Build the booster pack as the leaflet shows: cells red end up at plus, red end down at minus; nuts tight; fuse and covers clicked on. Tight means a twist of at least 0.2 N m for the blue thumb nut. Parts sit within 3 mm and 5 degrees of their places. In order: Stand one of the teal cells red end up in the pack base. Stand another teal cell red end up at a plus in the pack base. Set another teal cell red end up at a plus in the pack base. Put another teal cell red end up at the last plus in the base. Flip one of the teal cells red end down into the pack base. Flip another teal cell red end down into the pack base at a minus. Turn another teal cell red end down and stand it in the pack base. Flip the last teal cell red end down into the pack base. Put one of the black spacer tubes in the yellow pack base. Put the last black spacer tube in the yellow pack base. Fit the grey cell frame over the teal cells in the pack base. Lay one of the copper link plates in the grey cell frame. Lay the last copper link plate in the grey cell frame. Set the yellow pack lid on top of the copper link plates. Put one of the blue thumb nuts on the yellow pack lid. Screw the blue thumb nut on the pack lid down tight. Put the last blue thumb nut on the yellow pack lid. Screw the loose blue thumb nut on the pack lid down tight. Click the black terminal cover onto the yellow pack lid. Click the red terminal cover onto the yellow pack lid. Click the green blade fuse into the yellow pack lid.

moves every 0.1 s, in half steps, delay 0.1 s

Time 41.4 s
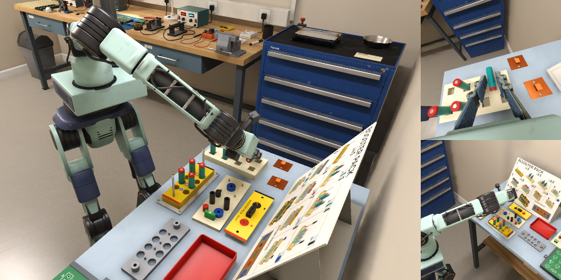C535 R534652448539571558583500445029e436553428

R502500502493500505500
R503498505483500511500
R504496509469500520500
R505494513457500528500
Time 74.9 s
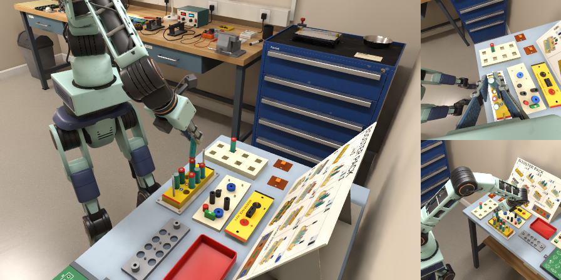C535 R486624424535576555584500446017e420518444

R482568490512500492500
R495556497
R498540498500500500500
R500520500
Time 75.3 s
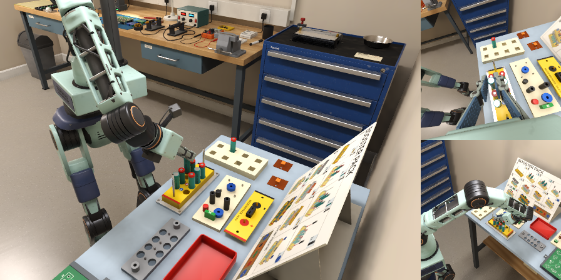C535 R484636423538571559584500446017e420527435

R500506500
hold
hold
hold
R500504502
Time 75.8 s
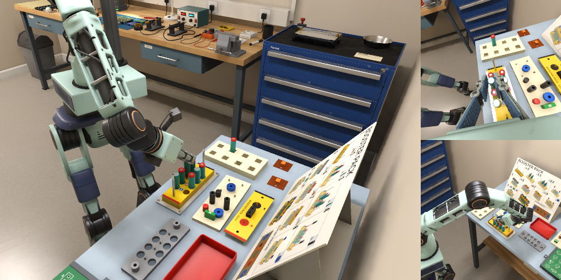C535 R484637423538571559584500446017e420528435

R499508504
R499512504
R500512502
R500512500
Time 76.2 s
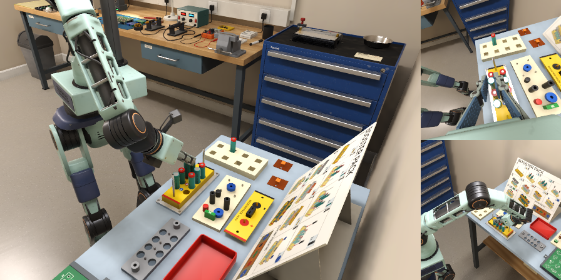C535 R484639423538571559584499446017e420528435

R500512500
R500512500
R500512500
R500512500
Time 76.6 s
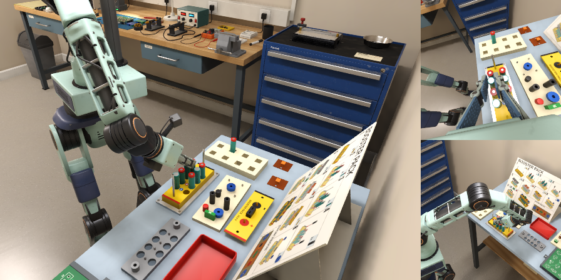C535 R484641423538571559584500446017e420530434

R500510500
R500508500
hold
hold
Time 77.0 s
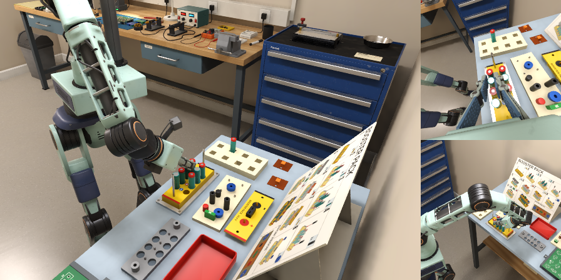C535 R484643423538571559584500446017e421531433

R500500500
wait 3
R500500500500500500510
R500500500500500500506
hold
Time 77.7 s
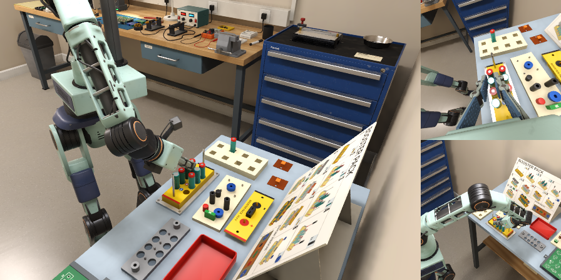C535 R484643423538571559584500446023e421531433

hold
R500494500
R500482500
R502466502
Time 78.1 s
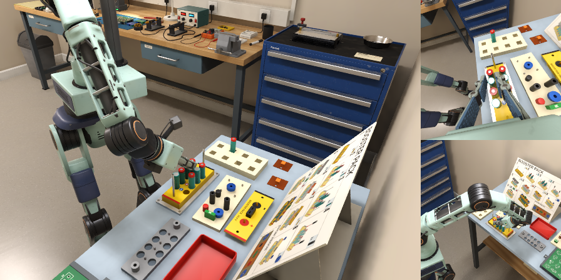C535 R484641423538571559584500446023e420530434

R507448507
R520442521500496500507
R543448541500492502500
R561464562500488502500
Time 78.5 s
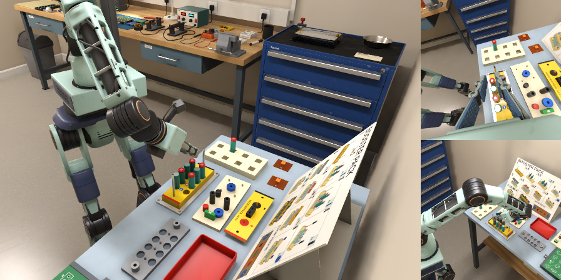C535 R488630428536572560586500448030e422523440

R573486574500486500500
R576504575500486500500
R578516577502486500500
R576526575502486500500
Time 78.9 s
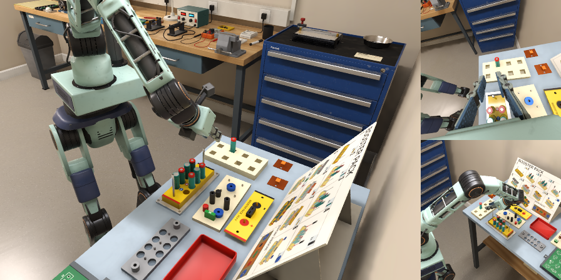C535 R505629444529572563591501458030e432523444

R569536569500486500500
R559540559500490500500
R537536536500494500500
R517526516
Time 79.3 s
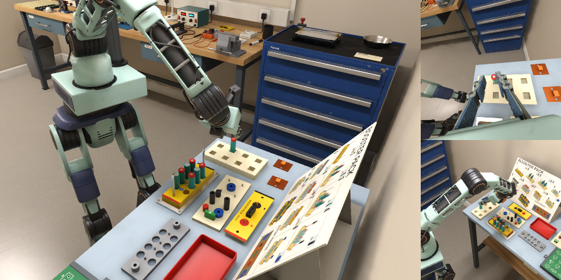C535 R518637456523572566594501466030e443531445

R505512505
hold
hold
hold
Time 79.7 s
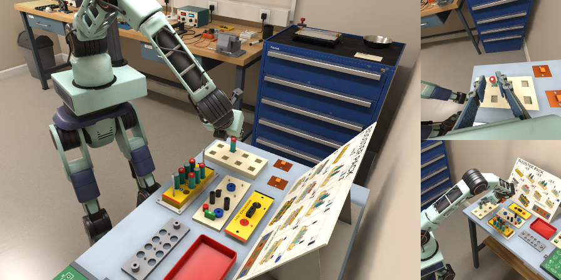C535 R518639457523572566594501466030e444531444

R502508498500500498500
R502520498
R500536498500498498500
R500546500
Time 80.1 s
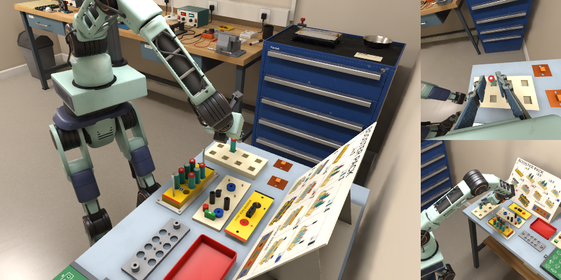C535 R519643457524571566594500466030e445534443

R500542500
R500532498
R500518498
hold
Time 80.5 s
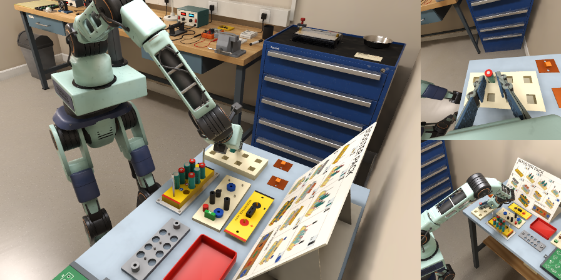C535 R519650456523571566594500467030e447539441

hold
R500498502500502500479
hold
hold
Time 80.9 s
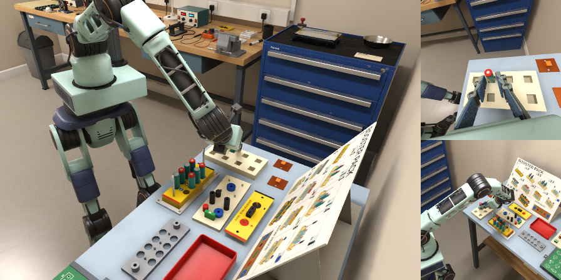C535 R519650457524571566594500466019e447539441

hold
hold
hold
hold
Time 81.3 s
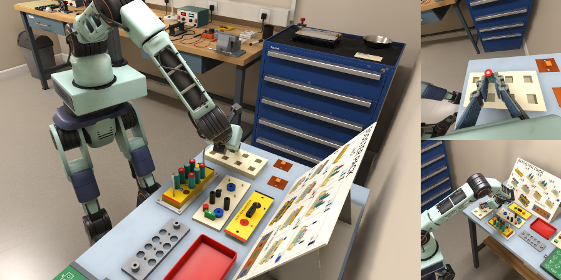C535 R519650457524571566594500466017e447539441

hold
R500484500
R500470500498500500500
R500466498493500503500
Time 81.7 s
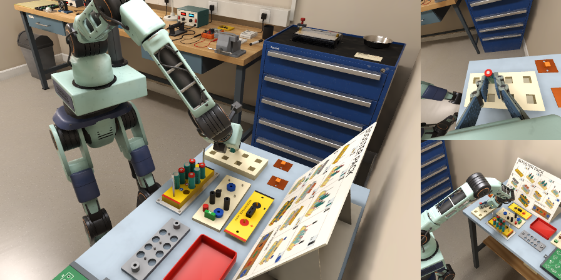C535 R519647456524572566594500466017e446536442

R503470495487502505500
R506478489471504512500
R509486486456506517500
R511492484445508521500
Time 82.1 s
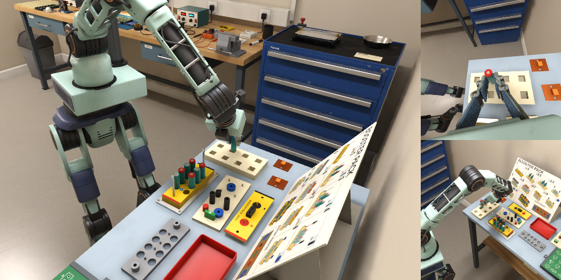C535 R520642454519585549593500463017e448525453

R514496480440508524500
R517500479439510526500
R517504479439510528500
R517508479439510528500
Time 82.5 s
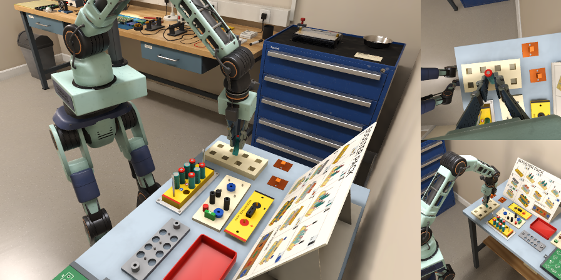C535 R523641450503600507590501456017e459519477

R519510479441510529500
R517516479441510531500
R517518477440510533500
R517520477442508533500
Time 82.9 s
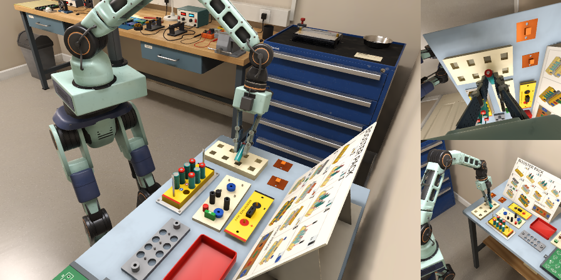C535 R527644445480592466586500449017e474531499

R517522479446508532500
R511524484456506526500
R506522489470504516500
R501520494486502507500
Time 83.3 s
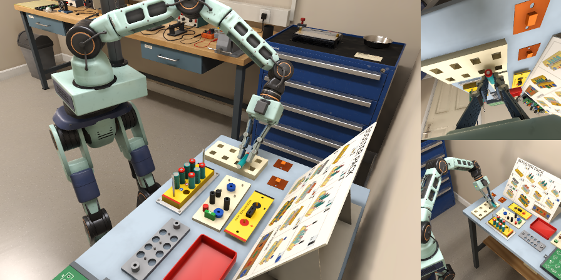C535 R530648442462571441584500445017e485554509

R501518496495500503500
hold
R500504500
hold
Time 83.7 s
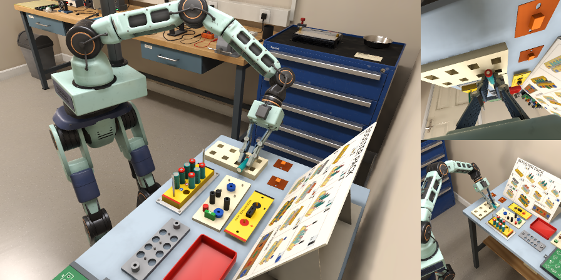C535 R530650441461570440584500445017e486557509

hold
R500500500500500500513
hold
hold
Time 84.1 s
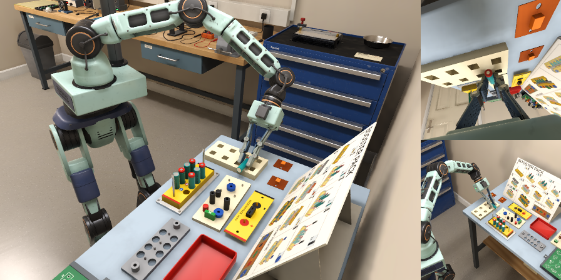C535 R530650441461570440584500445029e486557509

hold
R500500500502500498500
R498498500509500496500
R497496495517500489500
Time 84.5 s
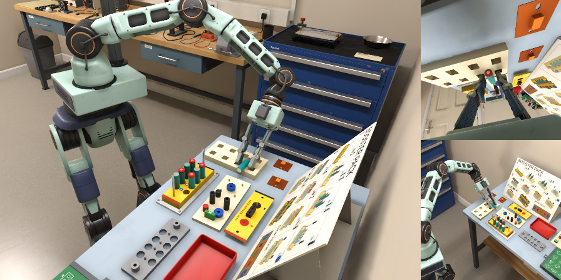C535 R530650441462572442584500445030e486555509

R494494491530500482500
R492492488542500474500
R491492486550502467500
R491494486554502466500
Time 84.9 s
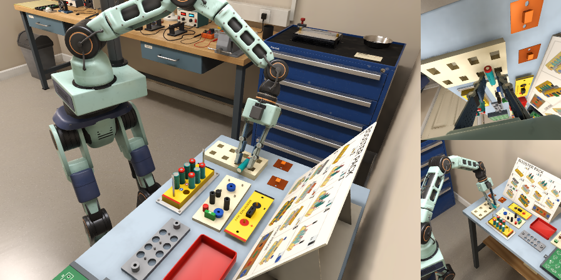C535 R528649439477591465583500445030e478538496

R491494484556500467500e434434376
R491494484556500465500e427454369
R491496484554500464500e425476370
R489498483554500464500
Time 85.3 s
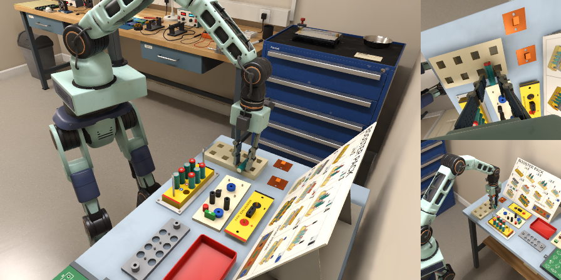C535 R526649436502600504584501445030e463528470

R489502483556500465500
R491504484556500465500
R493506484556500467500
R493508486552500468500
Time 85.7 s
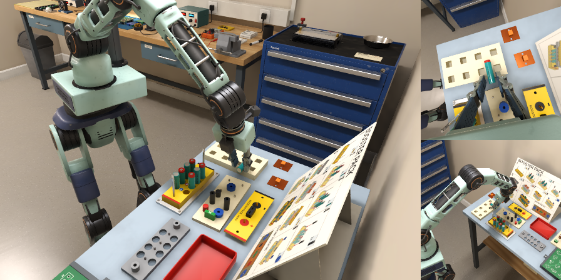C535 R524649432526587541584501445030e448535445

R492512490540500474500
R495514493528500481500
R498518498516500491500
R498520500
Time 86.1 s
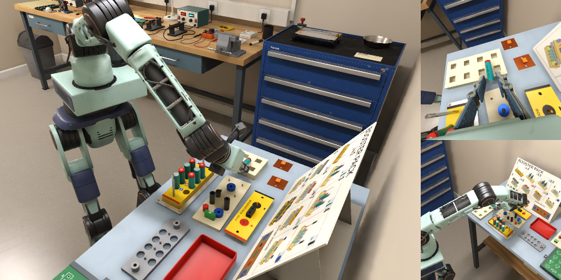C535 R522652431538571559584501445030e441548433

R500512502
hold
R500502500
hold
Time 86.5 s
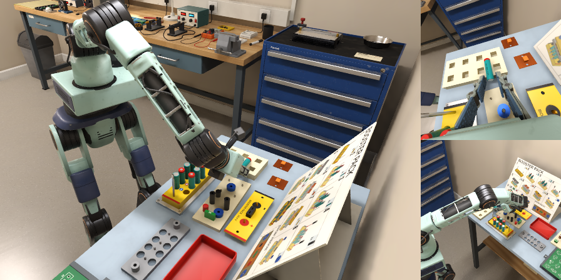C535 R522654431538571559584501445030e442550432

R500500500500500500479
hold
hold
hold
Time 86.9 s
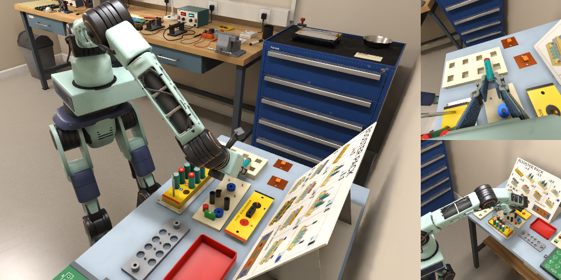C535 R522654431538571559584501445017e442550432

hold
hold
hold
hold
R500486500
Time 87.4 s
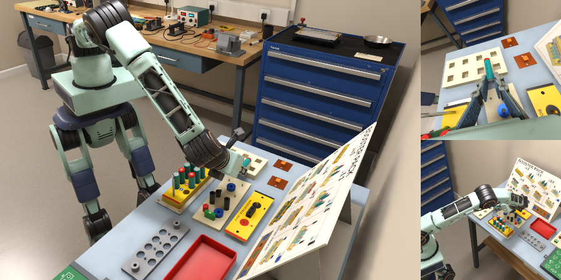C535 R522654431538571559584501445017e442550432

R498470500498500502500
R489456494489500506500
R478448487479500514500
R465442481465500523500
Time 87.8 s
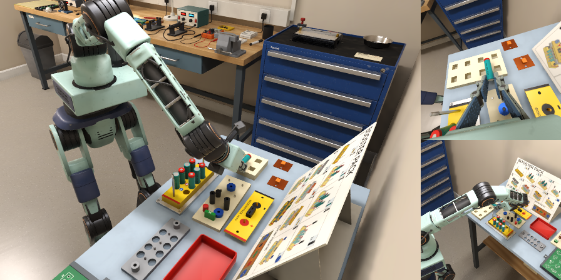C535 R521647430536576555584501445017e441539437

R456442475455498530500
R453444472450498533500
R449450469448500534500
R451458472448500534500
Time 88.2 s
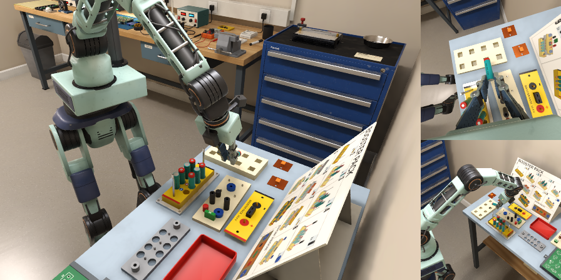C535 R510633424514597522584500445017e443519457

R451462470446500534500
R451466470446500534500
R449470469448500534500
R449476469446500534500
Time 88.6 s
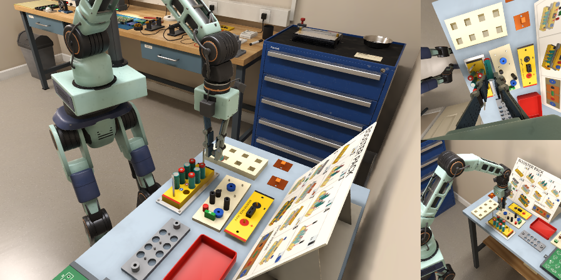C535 R501626418493599488583499445017e448510476

R451484470446500534500
R453492472448500534500
R457500473453500531500
R466512479462498525500e548530543
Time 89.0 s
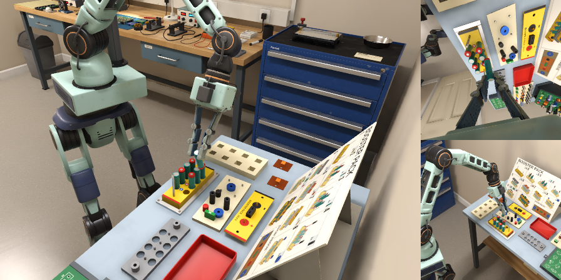C535 R490623412470583453584499445017e457513491

R477524485474498517500e542534525
R487542491486500509500e539536510
R495556497
R500552500
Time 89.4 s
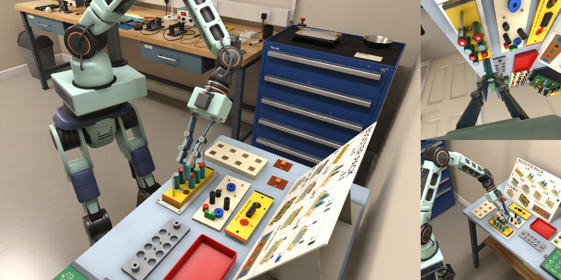C535 R486629409462571440584499446017e465520493

R500538502
R500520502
hold
hold
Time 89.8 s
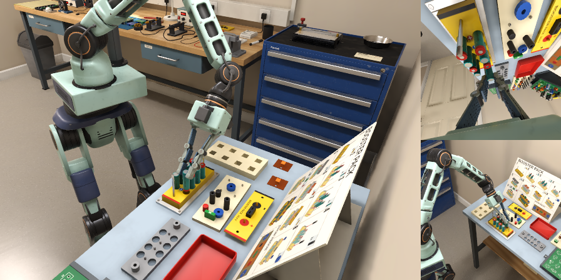C535 R486636409462571440584499446017e468523493

R500500500
R500504498
R499508496
R499512496
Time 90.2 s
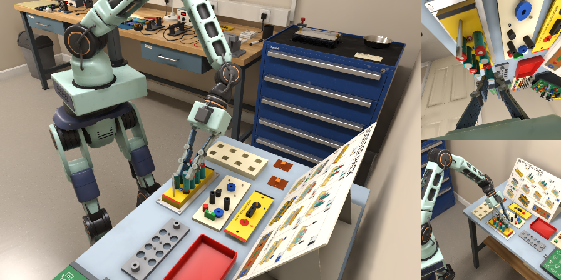C535 R486637409462571440584499446017e468524493

R500512498
R500510500
R500510500
R500512500
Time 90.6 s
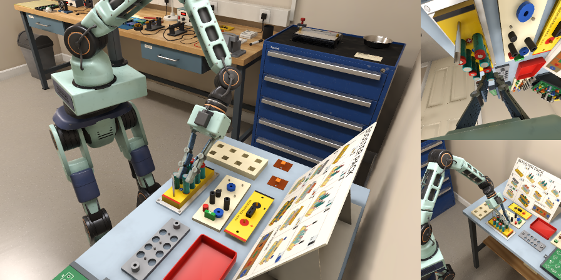C535 R486639409462571440584499446017e469525492

R500512500
R500510500
R500510500
R500508502
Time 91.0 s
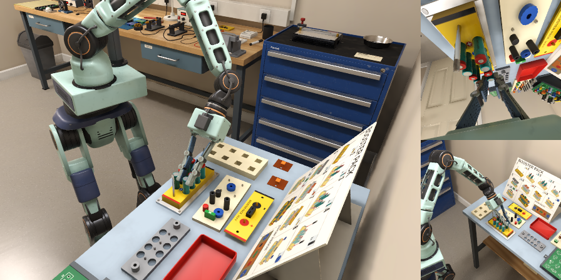C535 R486642409462571440584499446017e471527492

hold
hold
R500500500500500500500
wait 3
R500500500500500500510
R500500500500500500506
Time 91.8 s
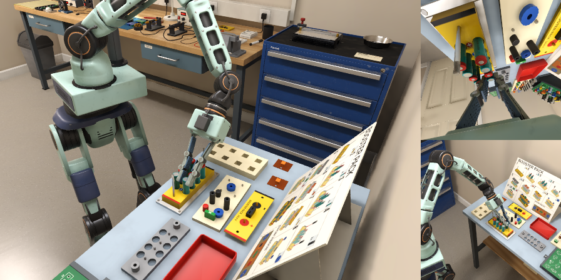C535 R486642409462570440584499446017e471527493

hold
hold
R500498500
R500488500502500500500
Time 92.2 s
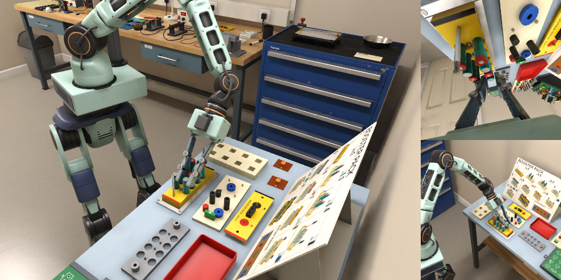C535 R486642409462570440584499446023e471527493

R500478500
R502472500502500498500
R504474499505498497503
R513482495516494491500
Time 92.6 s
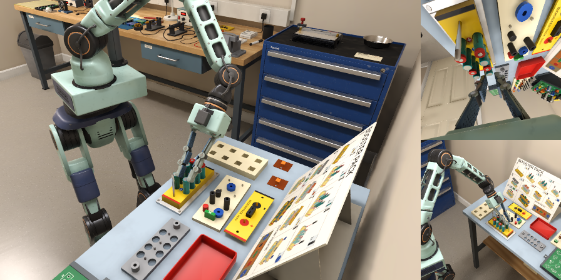C535 R486637409464572441584499447023e467523492

R522490490528492485500
R533496486539488479500
R544500485548484475500
R546506483552484474500
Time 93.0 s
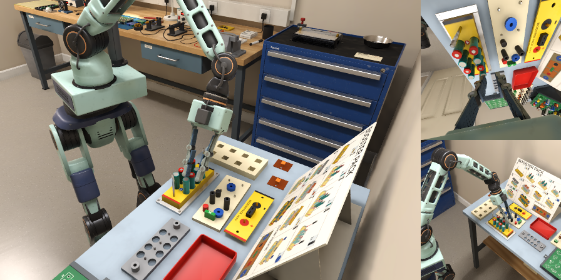C535 R493636406479589461589501454026e456516478

R547514481552484476500
R542520484547484479500
R535526487542486482500
R522528490529492488500
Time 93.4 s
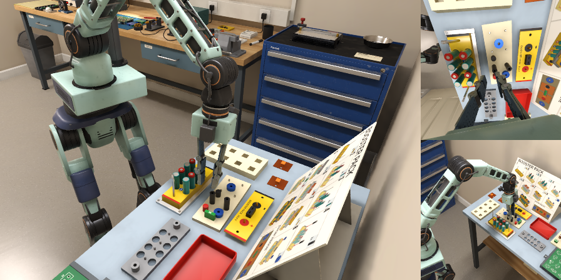C535 R502640402497600496594501465026e448522456

R511526494516496493500
R506514501
hold
hold
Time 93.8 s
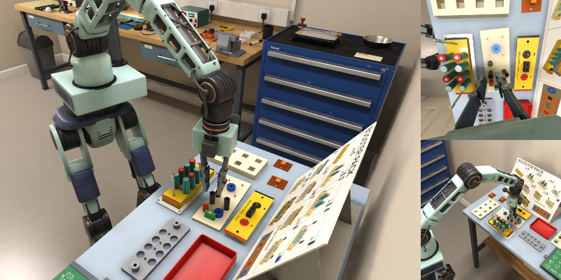C535 R503643402499600500594501466026e447526451

hold
R498516500
R498532502
R498538502
R500532500
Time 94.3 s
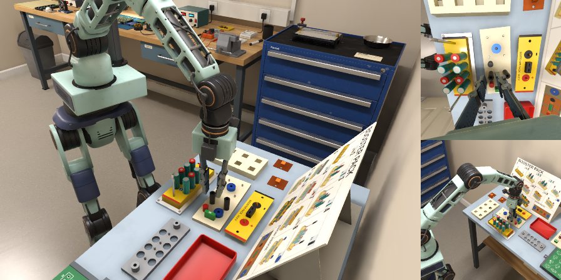C535 R503648402499600500594501466026e448529450

R500520500
hold
hold
R500500500500500500482
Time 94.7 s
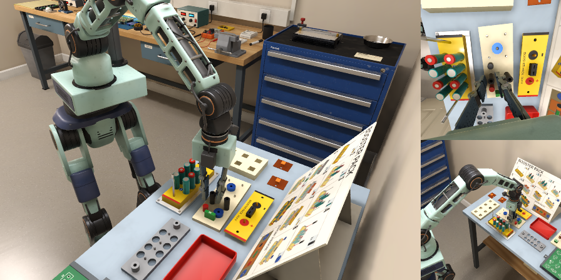C535 R502651402499600500594501466026e449530450

hold
hold
hold
hold
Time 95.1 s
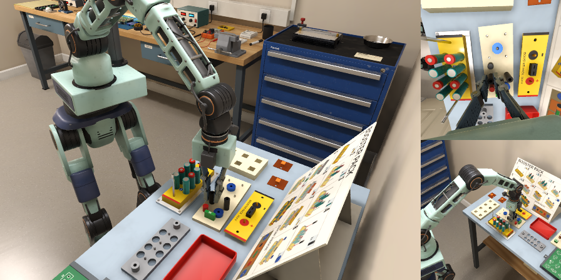C535 R502651402499600500594501466015e449530450

hold
hold
hold
R500488500
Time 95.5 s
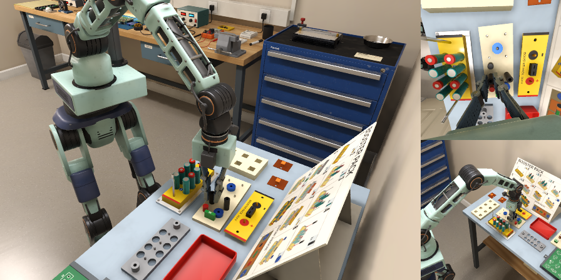C535 R503651402499600500594501466014e449530450

R498476500
R487464502
R471454500
R453444501500498500500
